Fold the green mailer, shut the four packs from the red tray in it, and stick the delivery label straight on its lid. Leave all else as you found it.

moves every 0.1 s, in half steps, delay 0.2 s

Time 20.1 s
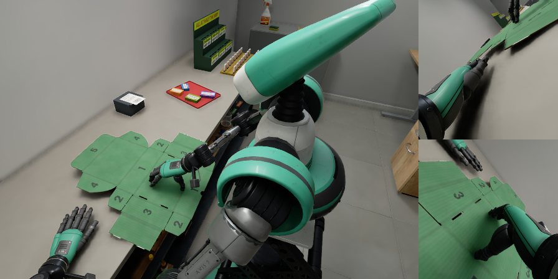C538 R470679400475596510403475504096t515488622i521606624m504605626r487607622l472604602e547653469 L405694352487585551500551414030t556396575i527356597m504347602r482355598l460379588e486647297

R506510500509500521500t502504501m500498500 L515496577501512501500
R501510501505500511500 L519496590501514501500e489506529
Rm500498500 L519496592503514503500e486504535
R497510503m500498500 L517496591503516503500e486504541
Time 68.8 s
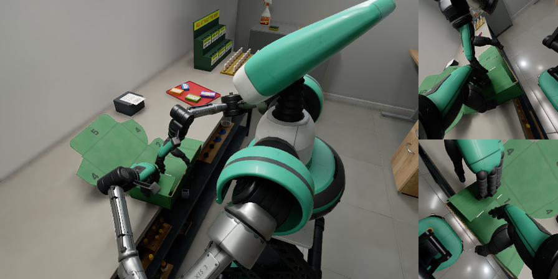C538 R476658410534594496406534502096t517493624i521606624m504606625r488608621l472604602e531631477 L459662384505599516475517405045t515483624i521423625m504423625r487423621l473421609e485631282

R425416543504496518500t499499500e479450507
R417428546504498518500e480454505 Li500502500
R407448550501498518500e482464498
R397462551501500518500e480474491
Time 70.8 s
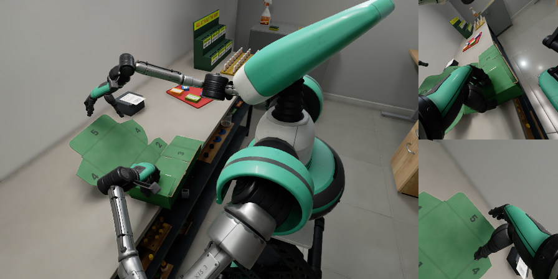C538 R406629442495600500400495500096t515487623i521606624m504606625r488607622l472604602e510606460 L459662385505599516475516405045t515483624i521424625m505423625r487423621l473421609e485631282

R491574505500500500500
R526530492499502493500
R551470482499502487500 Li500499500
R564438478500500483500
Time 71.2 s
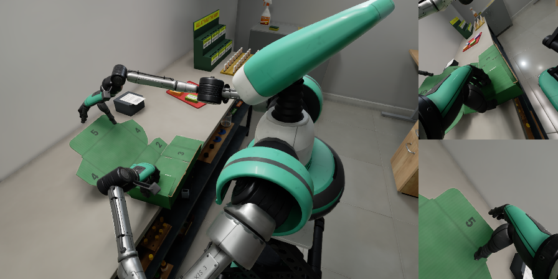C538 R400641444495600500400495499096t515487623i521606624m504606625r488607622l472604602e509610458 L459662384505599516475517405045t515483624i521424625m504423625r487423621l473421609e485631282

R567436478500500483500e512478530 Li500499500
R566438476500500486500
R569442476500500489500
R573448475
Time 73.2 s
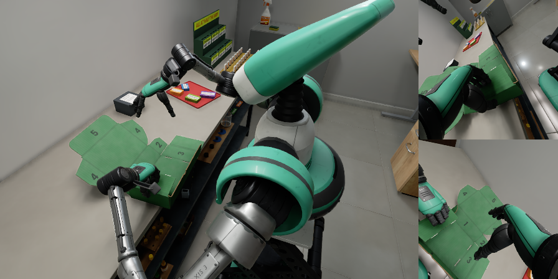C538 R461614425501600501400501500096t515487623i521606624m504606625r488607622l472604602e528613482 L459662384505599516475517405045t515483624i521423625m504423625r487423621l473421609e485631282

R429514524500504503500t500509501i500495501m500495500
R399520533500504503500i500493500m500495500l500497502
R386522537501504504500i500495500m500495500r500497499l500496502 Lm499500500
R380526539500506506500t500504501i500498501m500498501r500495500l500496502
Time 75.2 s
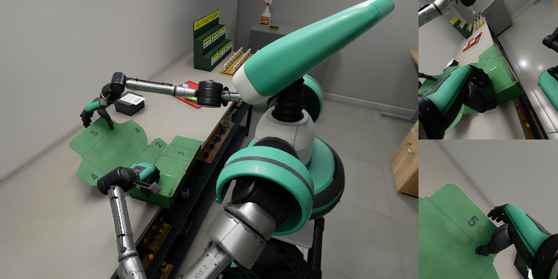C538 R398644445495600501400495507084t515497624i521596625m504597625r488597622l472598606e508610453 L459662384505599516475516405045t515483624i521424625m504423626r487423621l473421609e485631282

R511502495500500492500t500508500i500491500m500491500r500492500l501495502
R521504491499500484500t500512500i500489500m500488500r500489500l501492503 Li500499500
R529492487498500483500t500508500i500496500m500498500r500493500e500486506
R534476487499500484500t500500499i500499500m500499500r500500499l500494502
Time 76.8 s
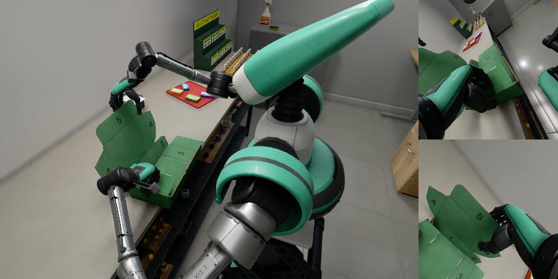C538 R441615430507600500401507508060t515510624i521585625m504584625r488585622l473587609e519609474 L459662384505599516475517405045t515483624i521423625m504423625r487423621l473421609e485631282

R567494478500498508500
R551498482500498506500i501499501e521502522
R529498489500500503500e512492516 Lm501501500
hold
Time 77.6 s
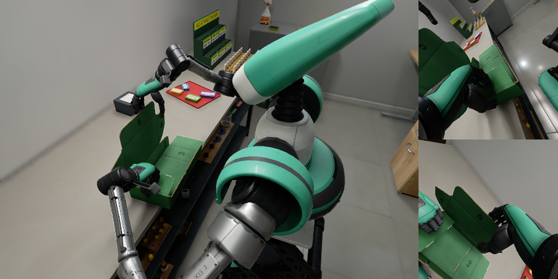C538 R457614424500600501400500508060t515510624i521584626m504584625r488585622l473587609e525611480 L459662384505599516475517405045t515483624i521423625m505424625r487423621l473421609e485631282

Ri500500499 L503516506489504503500
L504534513480508505500m499500500
L504544513479508507500
L501550507483506505500
L500554503489504503500m500498501
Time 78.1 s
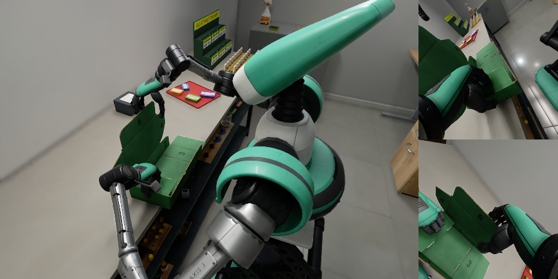C538 R457614424500600501400500508060t515510624i521584625m504584625r488585622l473587609e525611480 L459666386503600507471508404044t515483624i521423625m504425625r487423621l473421609e482633287

L500552500493502501500
L501534499
Li500501500
hold
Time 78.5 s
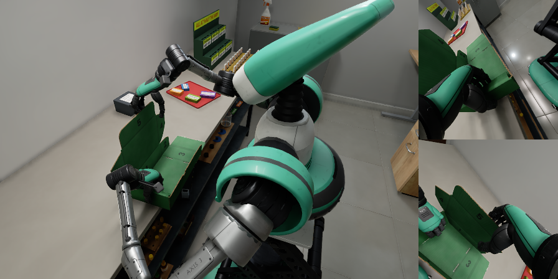C538 R457614424500600501400500508060t515510624i521585625m504584625r488585622l473587609e525611480 L459676386501600500469500405046t515483624i521422625m504422626r487423621l473421609e482636289

hold
R500462500t500495500i500505500m500505500r500505500l500505499e497458506 Lt500492499i500504499m500503499r500505500l500504500
R506428497500496497500t500489500i500510500m500511500r500511500l500510497e497424508 Ll500506500
R543430484500488489500t500484500i500513501m500515500r500513500l499513495e511410517 L499500499
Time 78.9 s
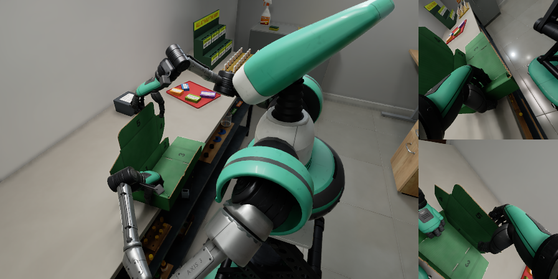C538 R457612424500600501400500508062t515509624i521586625m504585625r488586622l473588609e525609480 L459677386501600500469500405045t515483624i521423625m504423625r487424621l473421609e482636289

R584466470499480479500t500483499i500516499m500517500r500517500l500511495e529416525 Lt501492499i500503500m500503500r500501500
R598510467501470475500l500508496e540442531 L500500497t500492499i500504500m500503500r500501500l500501500
R587546470501462475500e532486525 L500502497t500491499i500505500m500504500r500502500l500501500
R557584479501454480500 L499502496t500490498i500506499m500504499l500502500
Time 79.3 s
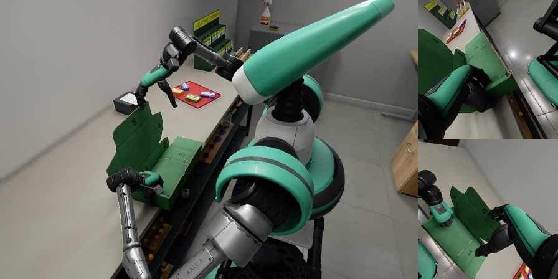C538 R471604419512599502401512494096t515489624i521604625m504605626r488605622l472602604e529592485 L459677386501600500469500405039t515479624i521425625m504425625r487427622l473426609e483635289

R531612487502450487500 L497500494t501489498i500507499m500505499l500502500
R513628493502448496500 L497498494t501489498i500508499m500505499r500502500l500503500
R504632496500446506500 L497498494t501490498i500508499m500505499
R497630497498444516500 L499498496t500490498i500508499m500505499r500502500l500503500
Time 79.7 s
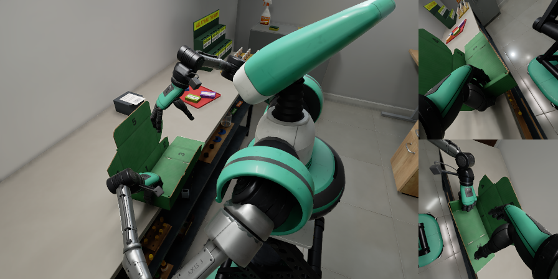C538 R479625416519598509410521462096t515488623i521605624m504606626r488606622l472604602e535603489 L459677385501600500469500405028t516472623i521430625m504429625r487429622l473429609e483635288

R489628500494442522500 L499498496t500490497i499508498m500505499r500502500l500503500
R483630502494446525500 L499498496t500489497i499509498m500505499r500502500
R477632505495454524500 L497498494t501487497i499510498m501505499r500502500l500502500
R474624505497470517500 L499498496t501486496i500510498m501505499r500503499
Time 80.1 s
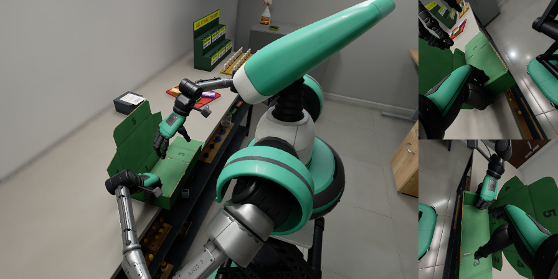C538 R477651416502599510430509429096t515488623i521605624m504606626r488606622l472604602e545618493 L458677384501600500469500405022t515469623i521433624m504432624r487431621l472432609e483635287

R477604505497484508500 L499498496t501485496i500510498m500506499l500502500
R487562504 L500498497t502483495i500512497m500507499l500502500
R496524501 L500498497t502481494i500513496m500507498l500502500
Lt502480493i500514496m500508498l500502500
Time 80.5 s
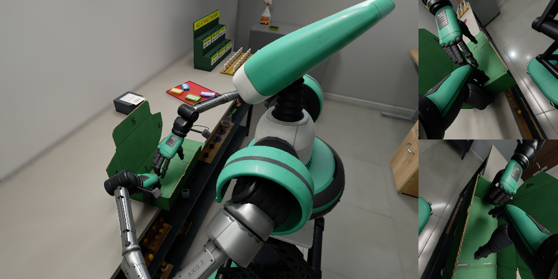C538 R472672417493599508441502419096t515488623i521605624m504606626r488606622l472604602e550626491 L458677383501600500469500405021t515469623i521434625m504433625r487433621l472434609e483634287

R500498500 Lt502478493i499514496
hold
Lt502477491i499515495m501508497r500502500l500501500
Lt502478491i500516495m501509497l500502500
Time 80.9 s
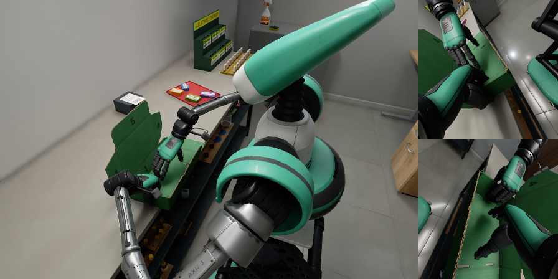C538 R472672417493599508441502419096t515488623i521605624m504606626r488606622l472604602e550626491 L458677383501600500469500405015t515466623i521436625m504435625r487434621l472436609e483634287

Lt502478491i500516495m501509497
L503498500t502479491i499515495r500502500l500502500
L504496499t502479491i499515495m500507498l500502500
Lm500507498r500502500l500502500
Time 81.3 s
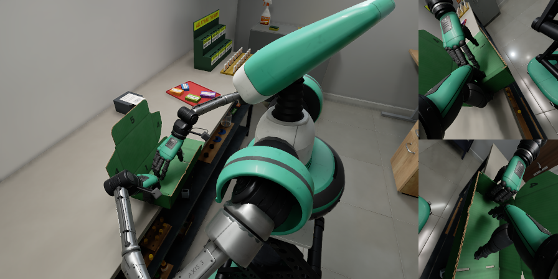C538 R472672417493599508441502419096t515488623i521605624m504606626r488606622l472604602e550626491 L458676383501600500469500405004t516459621i521441624m505440623r487436621l472438609e483634287

Li500515495r500502500
L500500500t502479491i499516494m500508497l500502500
Lr500502500
hold
Lt503477490i499516493m500508497r500502500l501503499
hold
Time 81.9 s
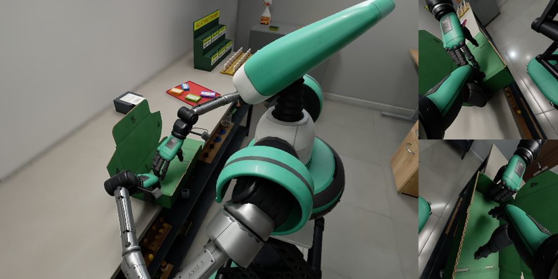C538 R472672417493599508441502419096t515488623i521605624m504606626r488606622l472604602e550626491 L458676383501600500469500405004t515460622i520441624m504441624r487439621l472440610e483634286

L500498500500502500500
L500498500500506500500i501517493r500502500
L500500500500510500500
L497500500500512500500
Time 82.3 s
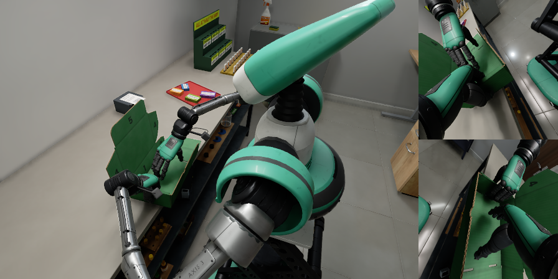C538 R472672417493599508441502419096t515488623i521605624m504606626r488606622l472604602e550626491 L458676383501600500468500405004t515460622i519441624m503441624r487441621l472443609e483634287

L497500500500512500500t501477489r500502500
L497498500500514500500
L497498500501512501500
L499498499500510500500r501503499
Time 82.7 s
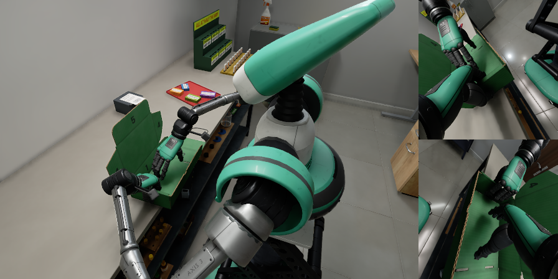C538 R472672417493599508441502419096t515488623i521605624m504606626r488606622l472604602e550626491 L458676383501600500460500408004t517460623i523441625m504442624r487442621l473443609e482635289

L500502500500508500500
L500504500
L500506500
L500508500
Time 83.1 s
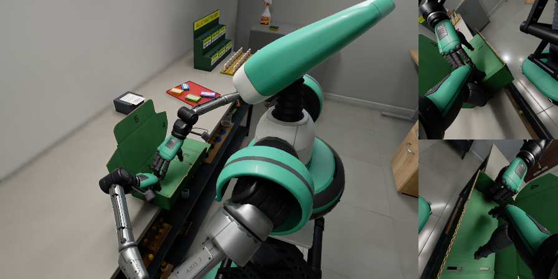C538 R472672417493599508441502419096t515488623i521605624m504606626r488606622l472604602e550626491 L458677383501600500454500411004t517460623i523441625m504442624r488443621l473443609e482635290

L500508500
hold
hold
hold
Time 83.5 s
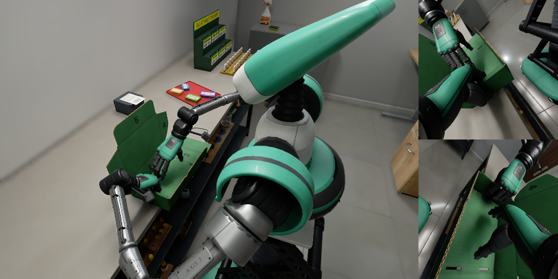C538 R472672417493599508441502419096t515488623i521605624m504606626r488606622l472604602e550626491 L458677383501600500454500411004t517460623i523441625m504442624r488443621l473443609e482635290

Lt500478490m501506498r500503499
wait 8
Lt499478490i497517493r500504498
hold
hold
hold
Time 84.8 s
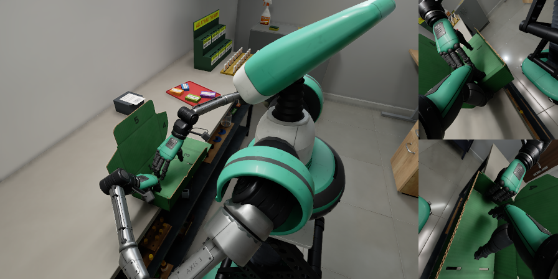C538 R472672417493599508441502419096t515488623i521605624m504606626r488606622l472604602e550626491 L458677383501600500454501411004t516460623i520442625m504442624r487443621l473443609e482635290

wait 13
Lt499479491r501504498
hold
hold
L499506499
hold
hold
hold
hold
hold
hold
hold
hold
hold
R511518495500510500500 Lt499483493i500513495m500504499
R522536488500516500500 Lt499493498i500505499m500502500r500501499
R519540491500514500500 Lt500501500i500499500m500499500r500499500
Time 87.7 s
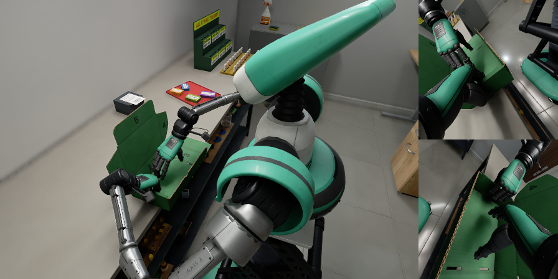C538 R473673417493599508439502421096t515488623i521605624m504606626r488606622l472604602e551627491 L458677383501600500454501411004t515461623i520442624m504442624r488444620l473443609e482635290

R507532496 Lt500501500i500499500r500499500l500498500
R500528500 Lt500502500i500498500m500498500r500498500l500497500
R500526500 L500498500t500502500i500498500m500498500r500498500l500497500
R501522501 L500470500t500506500i500495500m500495500r500494500l500494500
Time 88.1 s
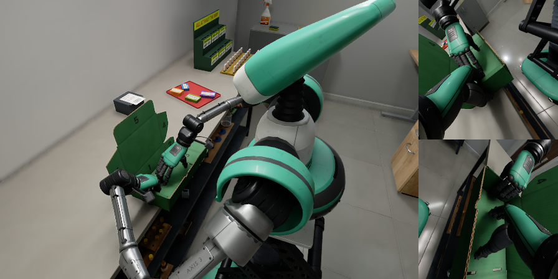C538 R475680415493599508434501425096t515488623i521605624m504605625r488606622l472604602e553630491 L458678383501600500454500411008t515463623i520439625m504440625r488442620l473442609e482636290

L499442499t500513501i500488500m500489500r500490501l500488501e486478497
Rm501502501 L494424497500498500500t500517501i501484500m500486500r500487501l500486501
Rm501503501 L493424493501496499500t500514500i501489500m500488500r500488501l500487500
L489444477504488496500t500508500r500491501l500491500
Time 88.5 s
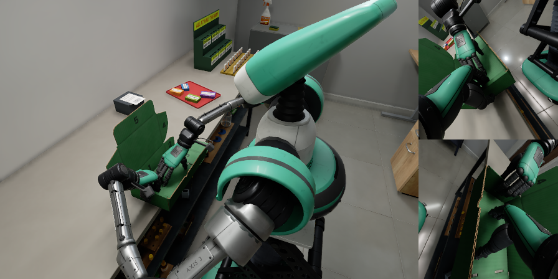C538 R475681415490599506434499425096t515488623i521605624m503605624r488606622l472604602e554631491 L458668383500600500454500411031t515475624i520428625m504430625r488432621l473430610e480632289

L487474463507482496500t500504500r500495500
Rm501504501 L490502469507484496500
Ri499501500 L495518483r500499500
L496526496
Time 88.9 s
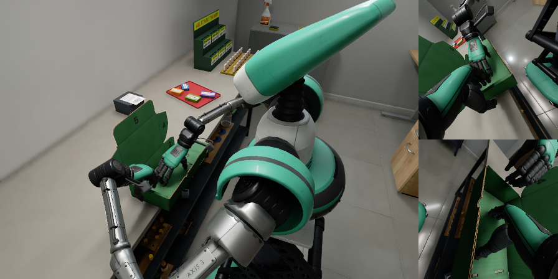C538 R475681415490599506434498425096t515488623i521605624m504605625r488606622l472604602e554631491 L456661377502600504463505407045t515483624i521423625m504423625r488423621l473421610e483628283

Rm501505502 L497528500
Ri500499500 L496534498
Rm501505501 L494538494m499498503
Rt500499499 L493538493i500500501m499499504
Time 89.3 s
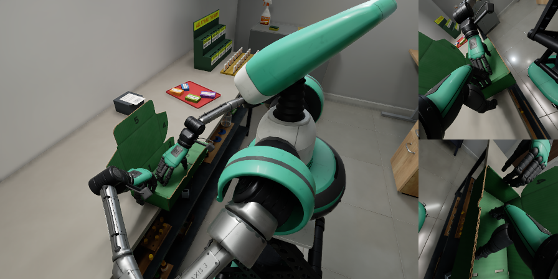C538 R475681415490599506434498425096t515488623i520606624m503606626r488606622l472604602e554631491 L456663377502600507464507407044t515483624i521423625m505426622r488422622l473421610e484629282

L493532493
Rm502504500 L494512494m499498505
Rt500499500 L496492496i501502500m499498506
L496490498m499496506
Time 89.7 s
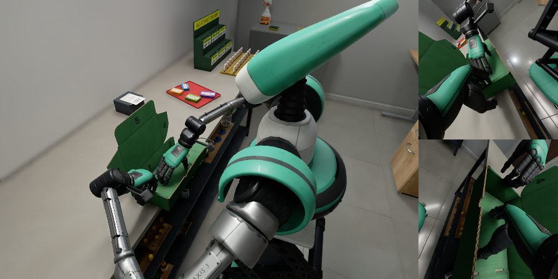C538 R476681415490599506434498425096t515488622i521606624m503606626r488606622l472604602e554631491 L457664377502600508464508407045t515483624i521422626m504426622r488422622l473421610e484629281

Rt500501501m502505500 L497494503m500495504
L498508504m500499500
L499522501i499499500m501501498
L497528497
